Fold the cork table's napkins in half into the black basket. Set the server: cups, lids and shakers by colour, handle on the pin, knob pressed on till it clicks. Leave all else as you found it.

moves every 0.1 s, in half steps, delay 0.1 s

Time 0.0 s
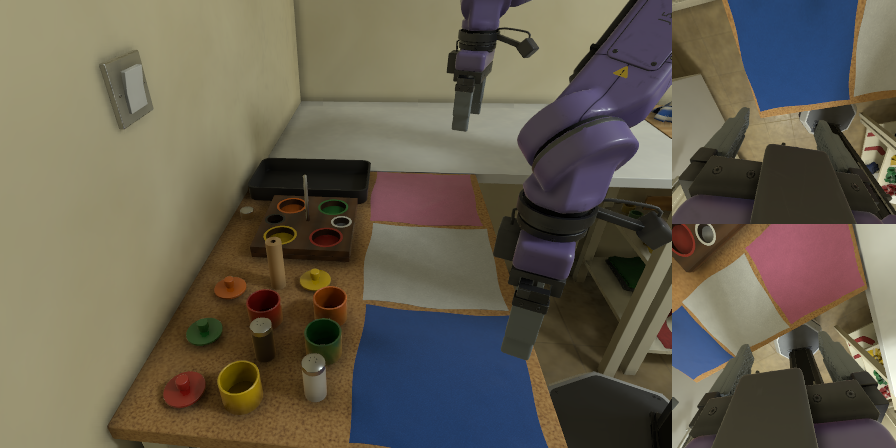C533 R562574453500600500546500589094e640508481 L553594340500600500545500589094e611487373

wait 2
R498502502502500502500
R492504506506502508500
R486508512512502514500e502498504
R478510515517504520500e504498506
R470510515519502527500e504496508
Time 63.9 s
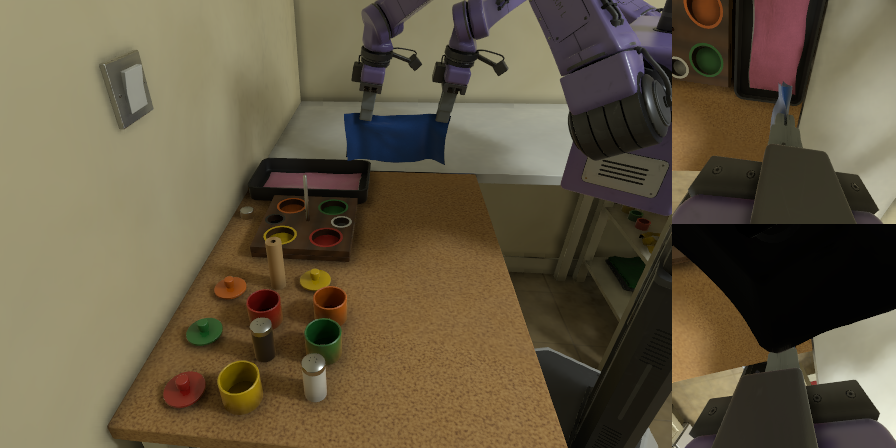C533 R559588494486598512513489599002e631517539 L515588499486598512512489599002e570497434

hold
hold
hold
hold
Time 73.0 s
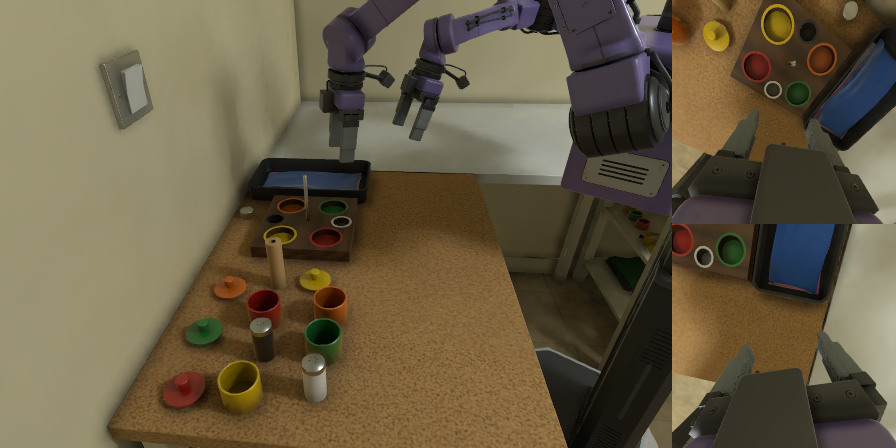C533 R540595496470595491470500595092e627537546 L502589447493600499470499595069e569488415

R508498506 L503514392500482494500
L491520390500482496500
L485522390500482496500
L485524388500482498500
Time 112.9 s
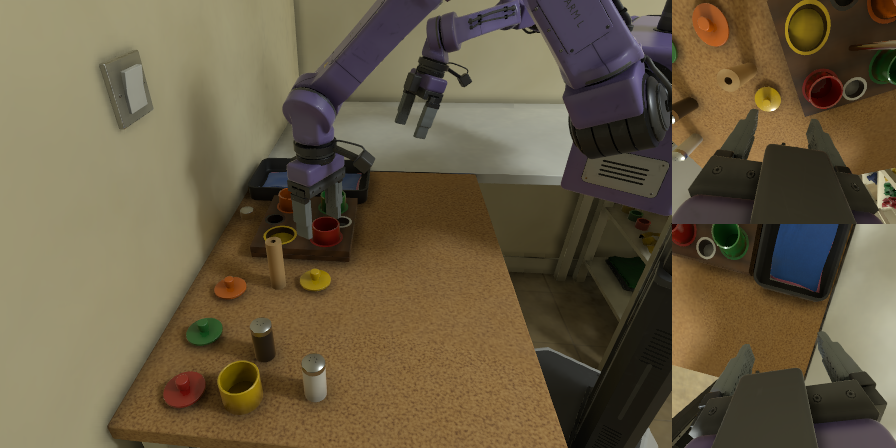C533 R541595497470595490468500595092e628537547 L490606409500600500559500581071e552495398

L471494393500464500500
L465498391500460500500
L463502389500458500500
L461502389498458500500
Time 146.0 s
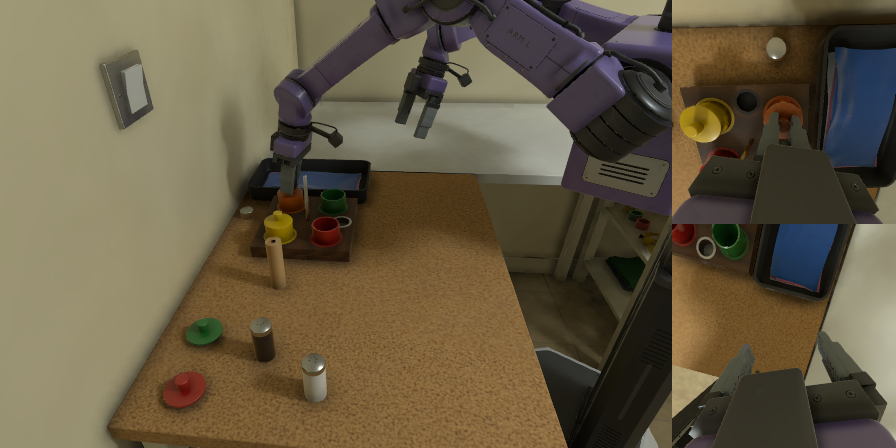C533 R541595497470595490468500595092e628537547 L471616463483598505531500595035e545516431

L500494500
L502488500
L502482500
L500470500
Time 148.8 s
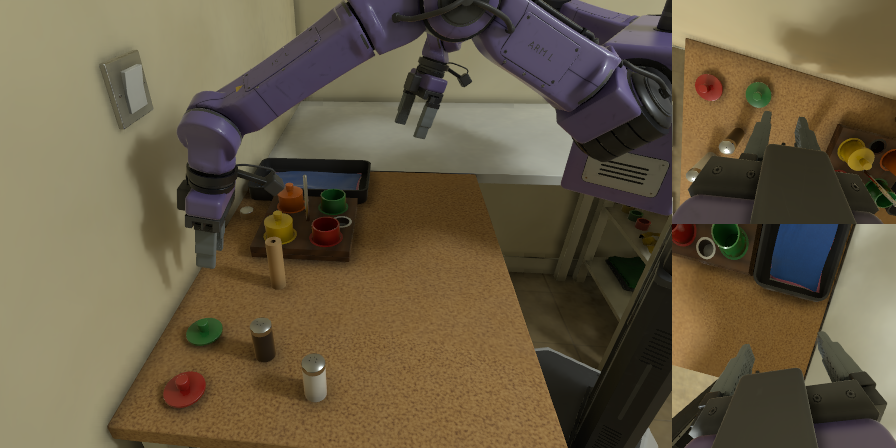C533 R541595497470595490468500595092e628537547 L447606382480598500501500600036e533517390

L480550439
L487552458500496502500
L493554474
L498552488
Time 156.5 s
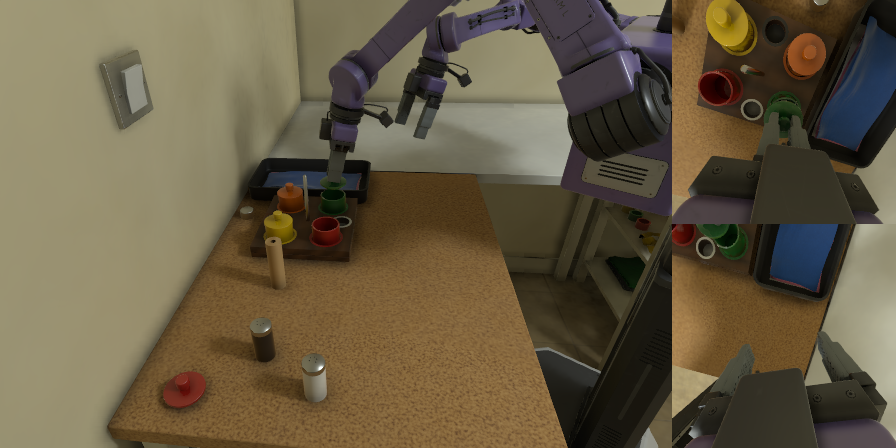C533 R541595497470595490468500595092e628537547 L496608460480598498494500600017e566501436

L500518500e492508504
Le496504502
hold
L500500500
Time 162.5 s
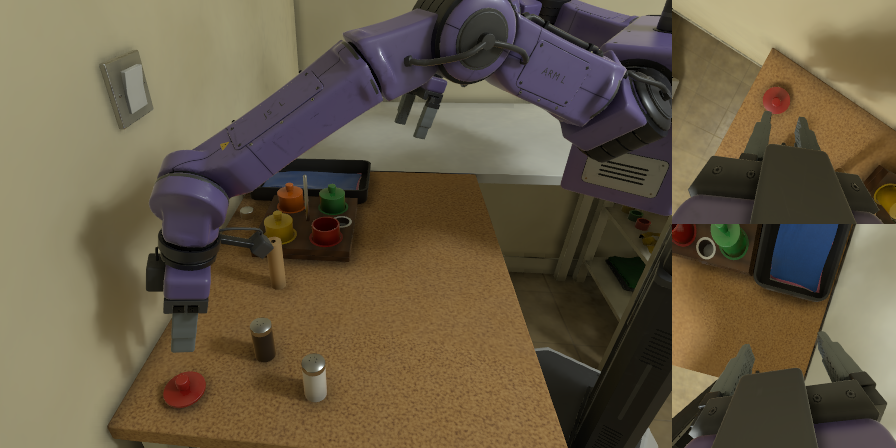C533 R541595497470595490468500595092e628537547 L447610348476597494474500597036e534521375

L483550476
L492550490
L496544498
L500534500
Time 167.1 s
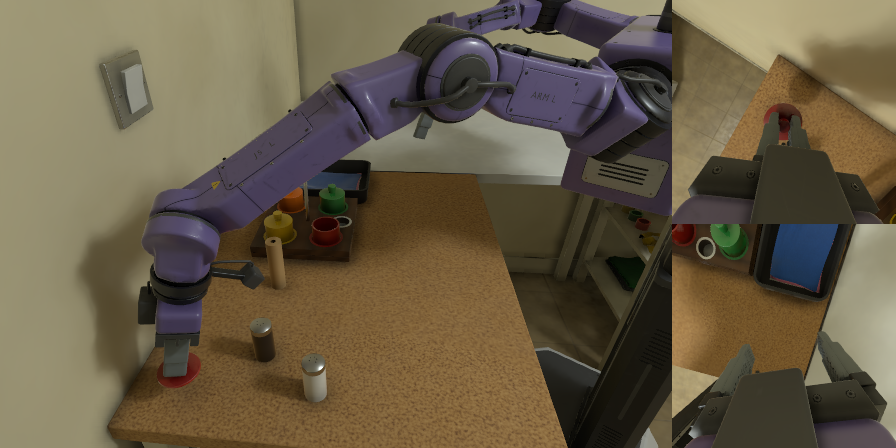C533 R541595497470595490468500595092e628537547 L444615346475597493473500596017e531528373

L536440553
L548446569
L556452580
L563456588
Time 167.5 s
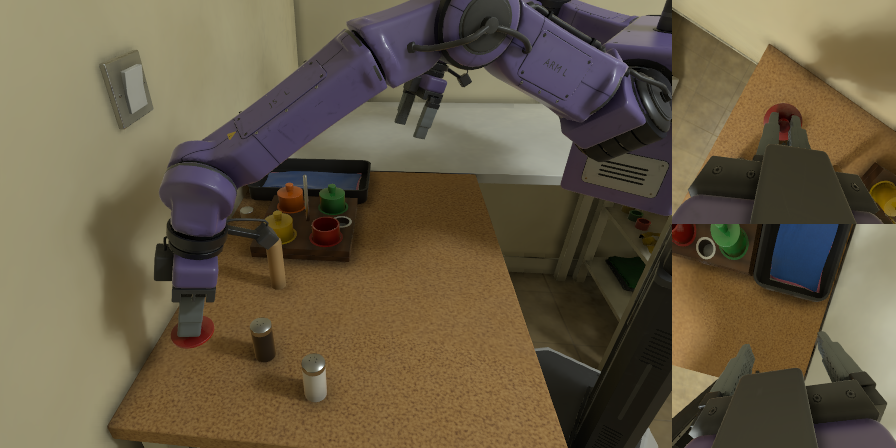C533 R541595497470595490468500595092e628537547 L451606356475596493473500596017e537514379

L565458592
L565462592500502500500
L565468594500504500500
L565476596502508498500
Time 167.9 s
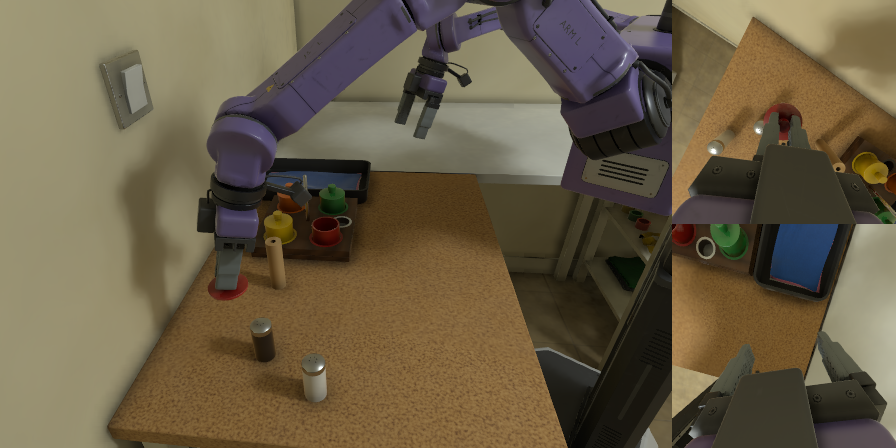C533 R541595497470595490468500595092e628537547 L461599371474596493474500596017e545501389

L563486600502512498500
L563494602502518498500
L563500604500520498500
L565502604500522500500
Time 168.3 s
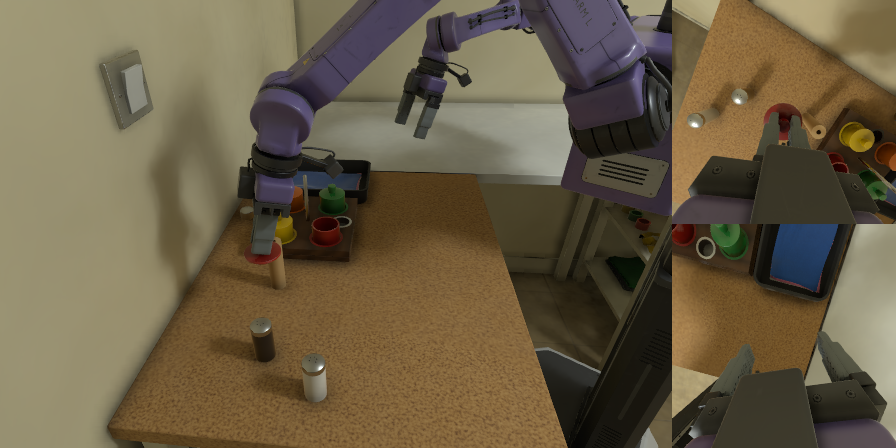C533 R541595497470595490468500595092e628537547 L470598386474596495480500598017e551496395

L565502602500522500500
L565504600500522500500
L561506598500520498500
L557508596500518498500
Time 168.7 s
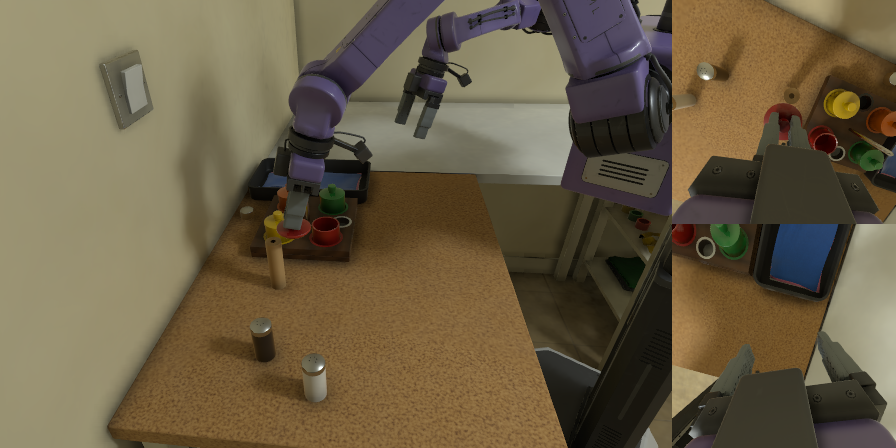C533 R541595497470595490468500595092e628537547 L482598405473596498494500600017e560490403

L549512593502516498500
L541518589502512500500
L530524581
L522530573
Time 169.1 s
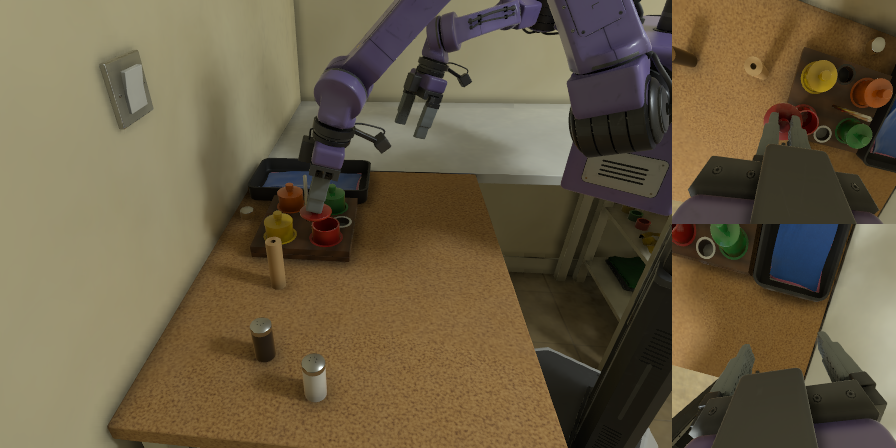C533 R541595497470595490468500595092e628537547 L489601420474596500502500600017e564490410

L516534560
L511536546
L507534530
L504532516
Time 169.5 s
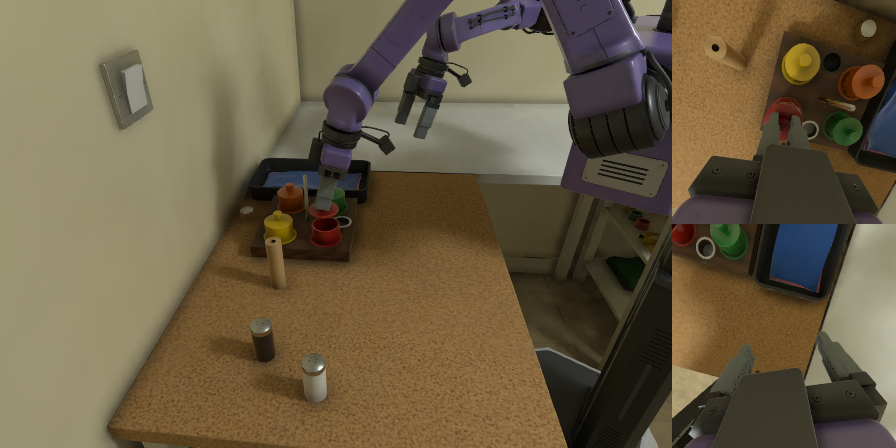C533 R541595497470595490468500595092e628537547 L491606428474596500502500600017e563492416

L502524506
L500518502
hold
hold
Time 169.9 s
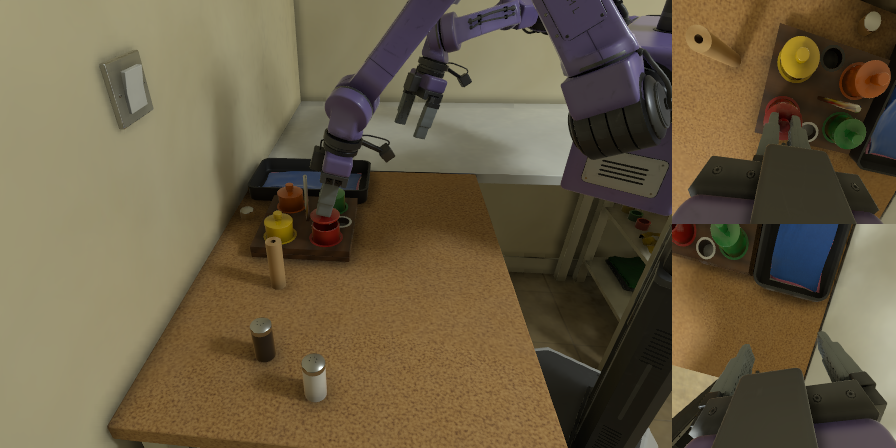C533 R541595497470595490468500595092e628537547 L491610430474596501502500600017e560494418

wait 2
L502500500
L502504500
L502508502
L500512502
L500514502
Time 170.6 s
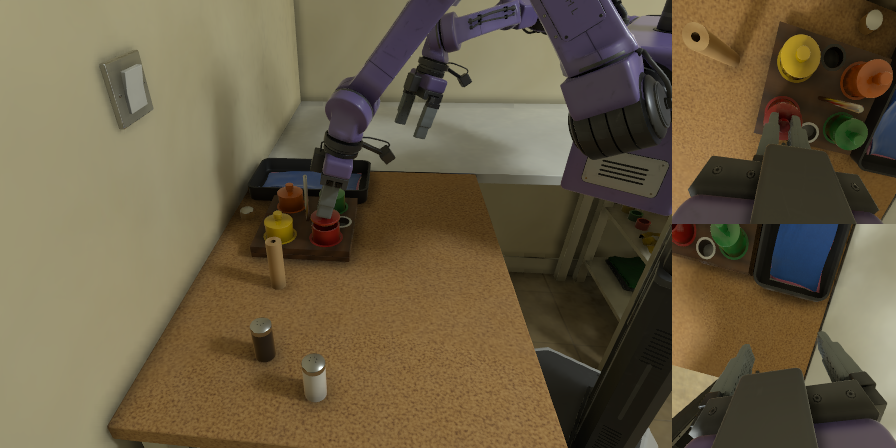C533 R541595497470595490468500595092e628537547 L492611430474596501502500600017e559495418

L500514500
L500514500
L500514500
L500512500
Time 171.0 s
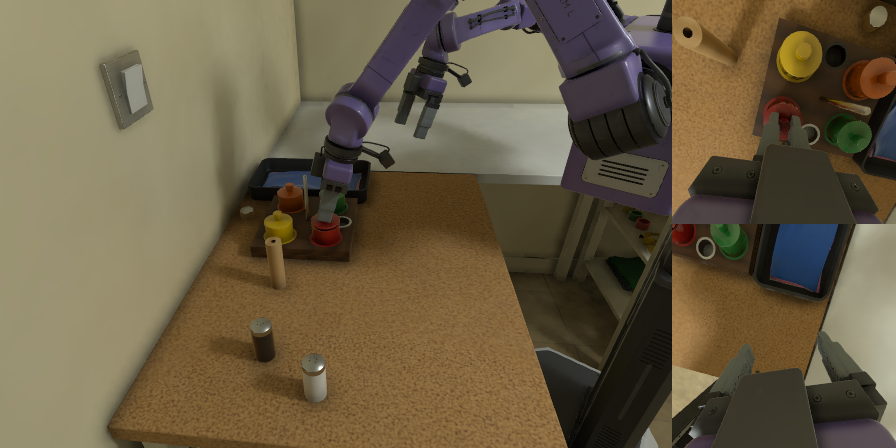C533 R541595497470595490468500595092e628537547 L492614430474596501502500600017e558496419

L500510500
hold
hold
hold
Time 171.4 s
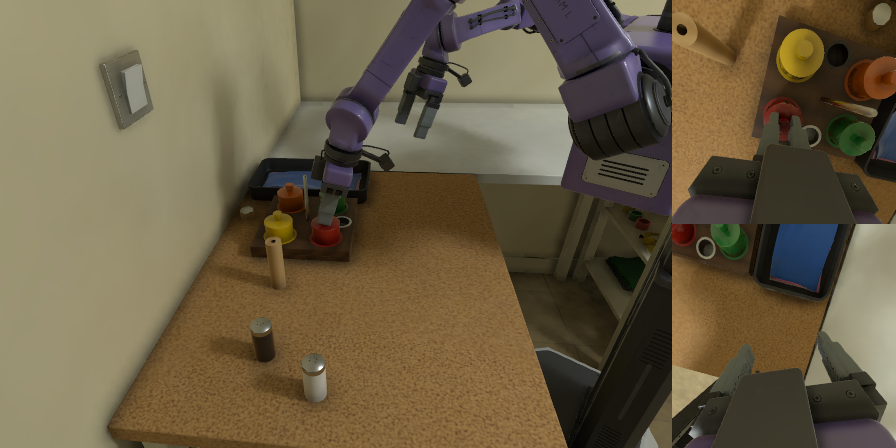C533 R541595497470595490468500595092e628537547 L492615430473596501502500600017e557496419

L502502500500500498519
L502500500
L500496500
L500494500
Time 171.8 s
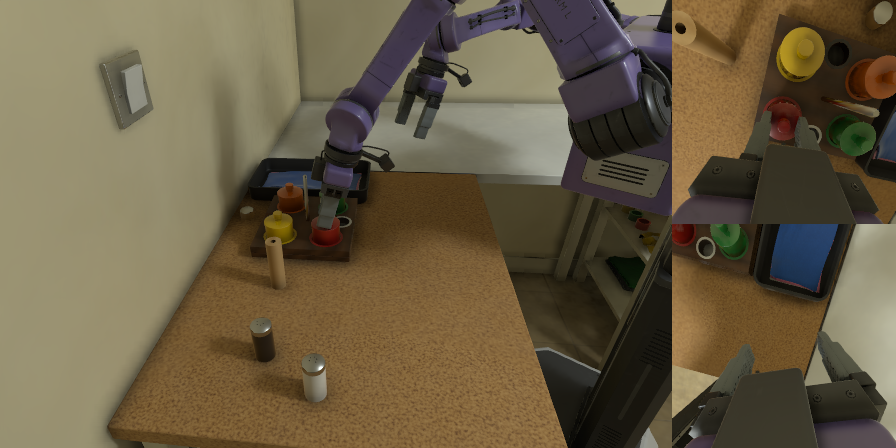C533 R541595497470595490468500595092e628537547 L492615430474597501502500600036e557496419

L500490498
L500484500
L500472498
L500460498
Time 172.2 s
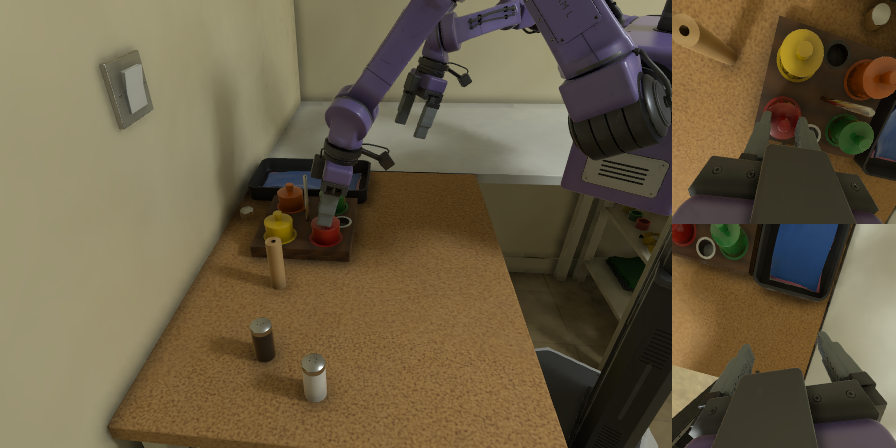C533 R541595497470595490468500595092e628537547 L492614430474597501502500600036e558496419

L502452486
L503450474500500498503
L505458452500500496500
L504468434500500494505
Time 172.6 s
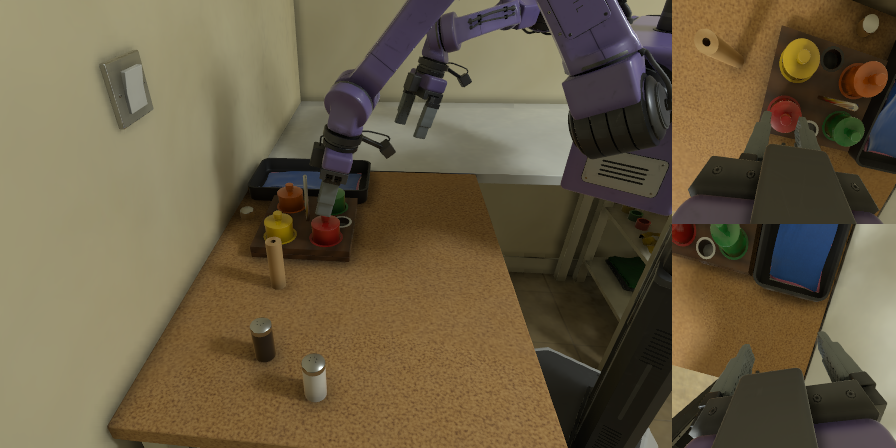C533 R541595497470595490468500595092e628537547 L492606427475597501502500600039e563491414

L506478418500500492500
L505484408500500490500
L507488402498500490500
L505490398498500490504
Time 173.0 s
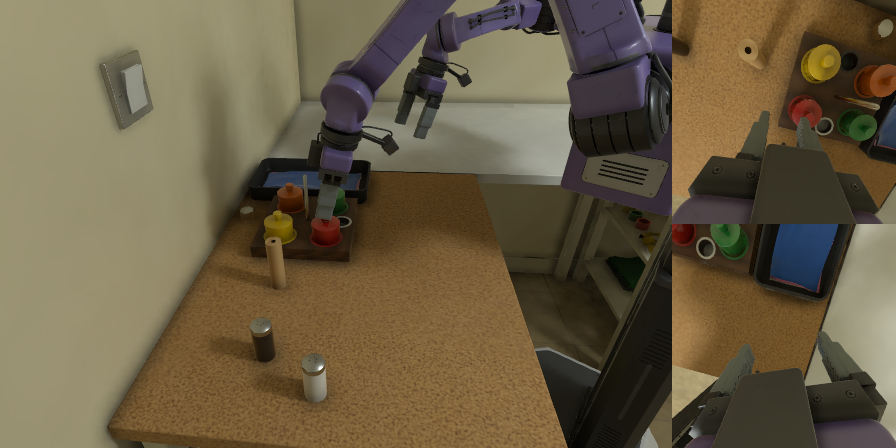C533 R541595497470595490468500595092e628537547 L493602416478598501502499600041e563489407

L503494396498500492500
L501498394500500490500
L499502390500500490500
L495506388500500490500
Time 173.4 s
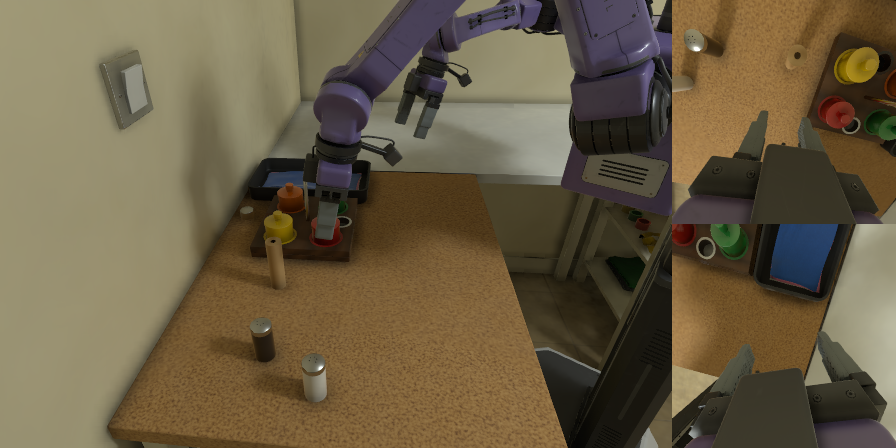C533 R541595497470595490468500595092e628537547 L493601396484599501502500600045e562488393

L495508386498500490500e481514459
L495508384498500490500e475516481
L495508386498500490500e470518495
L493506386498500490503e468522491
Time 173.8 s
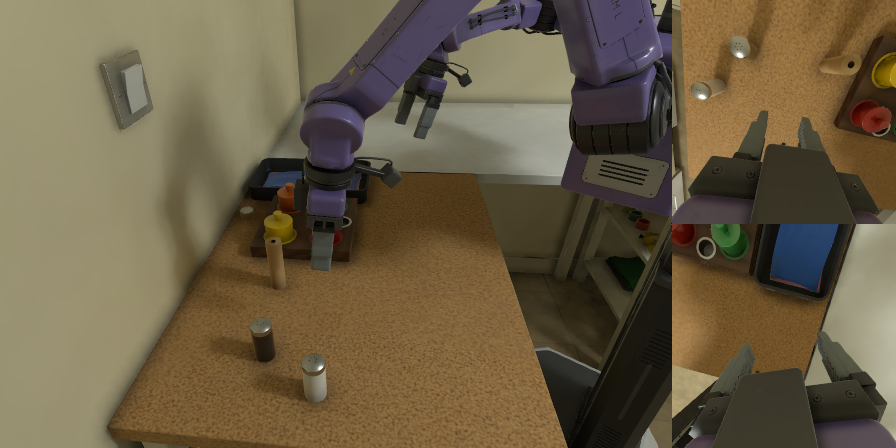C533 R541595497470595490468500595092e628537547 L493602377490600501502500600045e559491387

L493508386500500490500e464526487
L493508386500500492500e463528479
L495510392500500492500
L495514402498500492500
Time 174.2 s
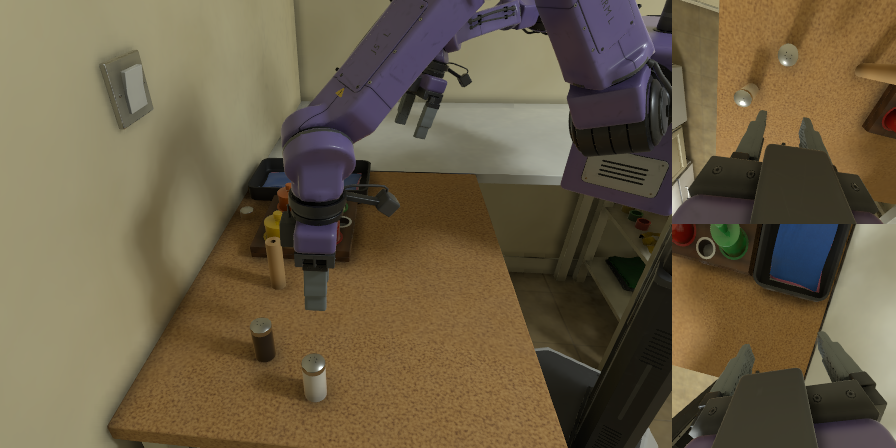C533 R541595497470595490468500595092e628537547 L492603358496600501503499600048e553495383

L498522422
L498530442498498496500
L499536466
L498538484
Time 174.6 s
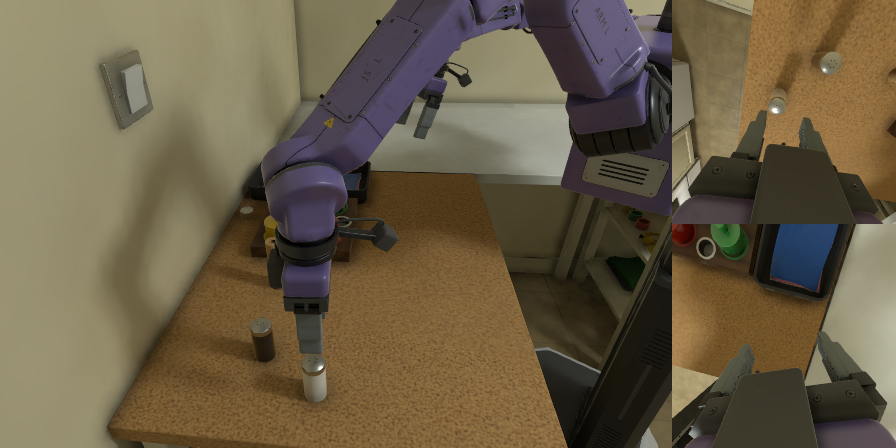C533 R541595497470595490468500595092e628537547 L491607345499600500502500600048e549500377

L500532496
L500524500
L500512500500500500500
hold
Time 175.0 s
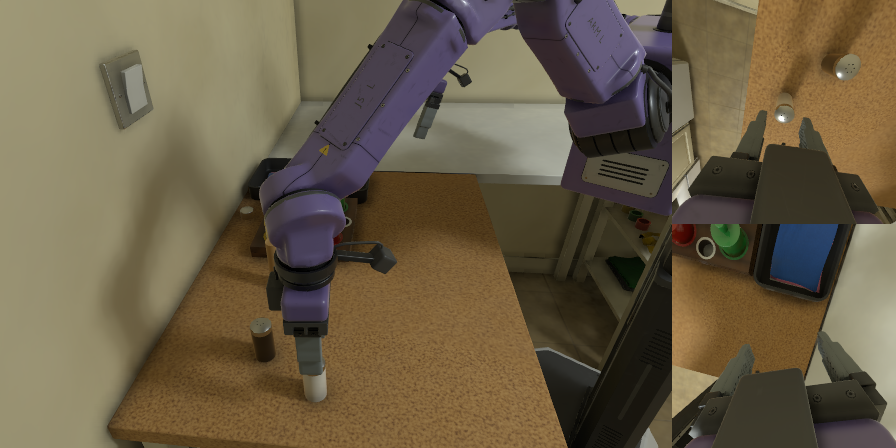C533 R541595497470595490468500595092e628537547 L491612344500600500502500600048e547503376

hold
hold
L500504502
L500510502
L502518502
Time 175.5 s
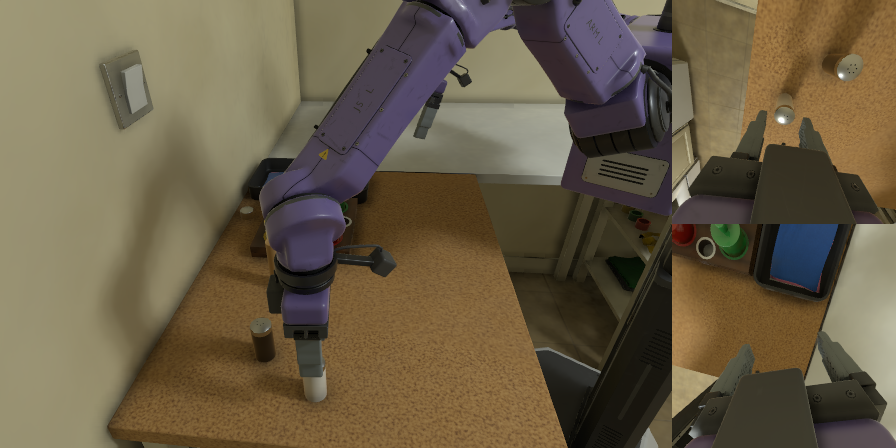C533 R541595497470595490468500595092e628537547 L491613344500600500502500600048e546503376

L502524500
L502528500
L500530500
L500526500
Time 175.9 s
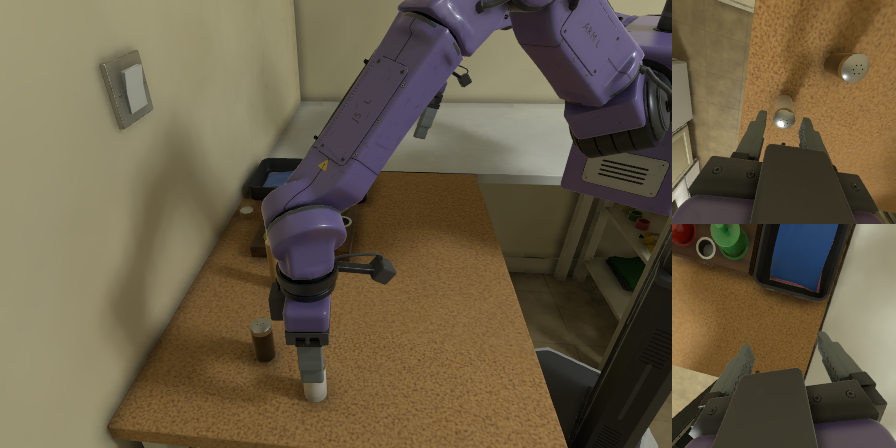C533 R541595497470595490468500595092e628537547 L491617344500600500502500600048e545505375

L500518500
L500510500
L502504502
hold
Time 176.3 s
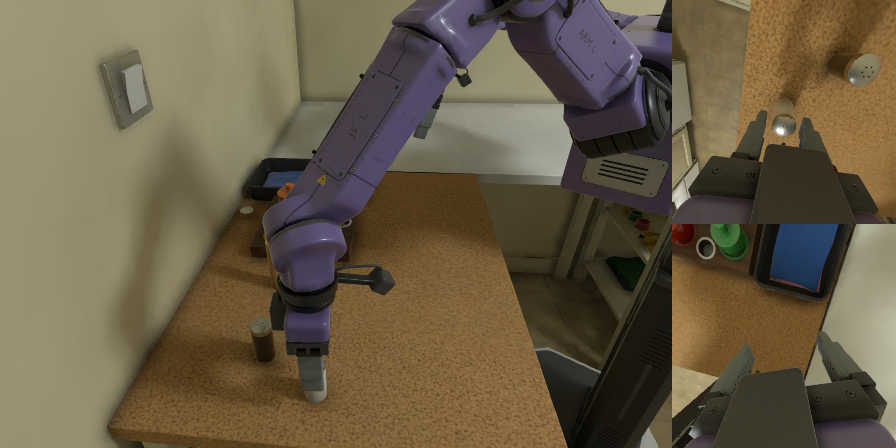C533 R541595497470595490468500595092e628537547 L491620344500600500502500600048e544507374

hold
hold
L500500500500500500497
hold
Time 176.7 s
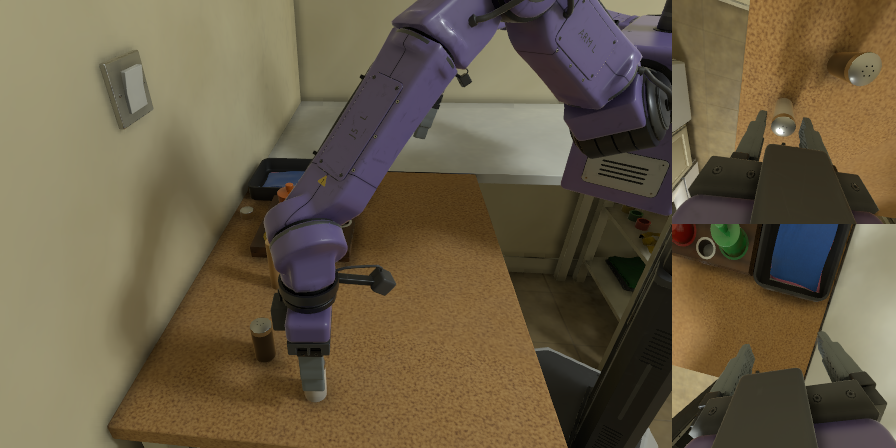C533 R541595497470595490468500595092e628537547 L491620344500600500502500600048e544507374

L500500500500500500497
hold
L500500500500500500497
hold
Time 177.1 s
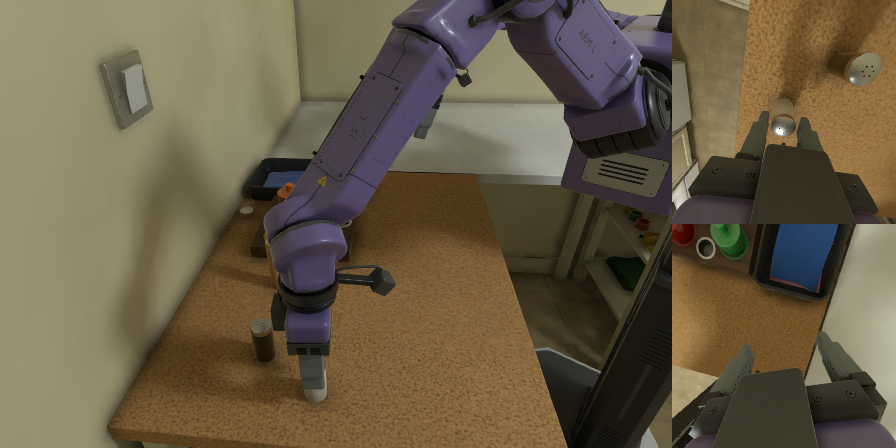C533 R541595497470595490468500595092e628537547 L491620344500600500502500600039e544507374

L500500500500500500497
hold
L500498500500500500497
hold
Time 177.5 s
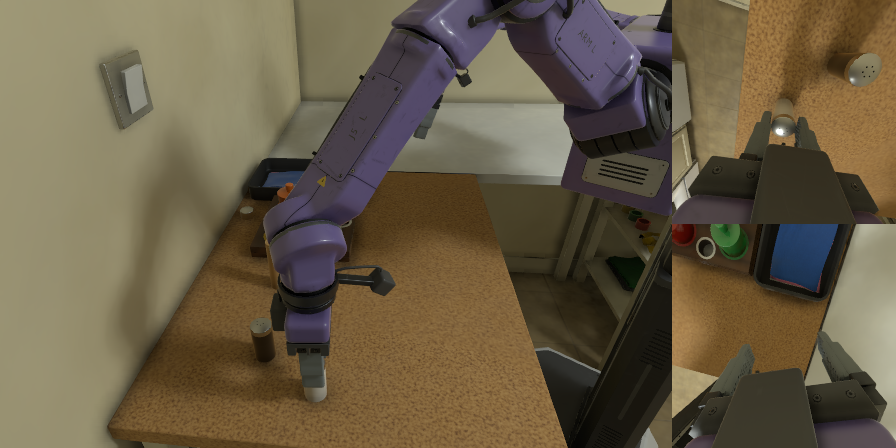C533 R541595497470595490468500595092e628537547 L491620344500600500502500600033e544507374

L500498500500500500497
hold
L502500500500500500497
hold
hold
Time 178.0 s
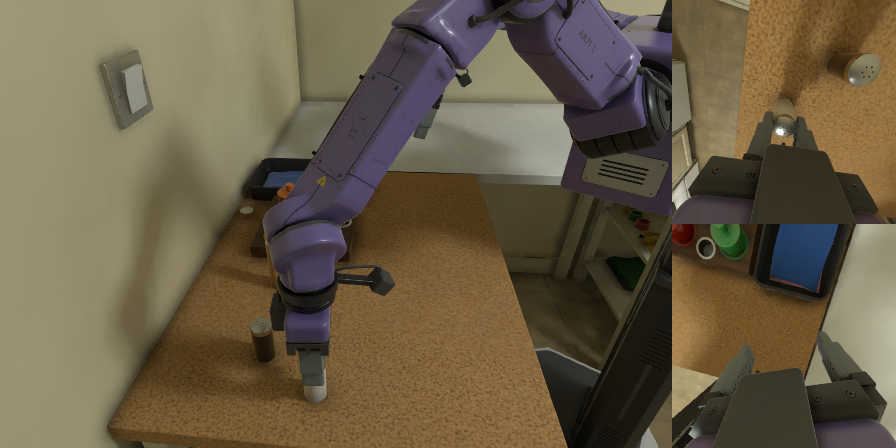C533 R541595497470595490468500595092e628537547 L491620344500600500502500600031e544507374

hold
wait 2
L500494500
L500486500
L500470502
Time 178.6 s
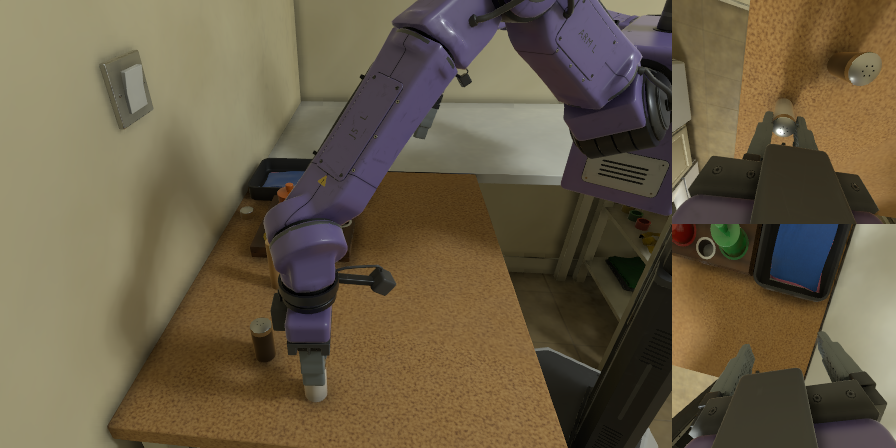C533 R541595497470595490468500595092e628537547 L491620344500600500502500600031e544506374

L502458506
L507450518
L513448534
L520454555
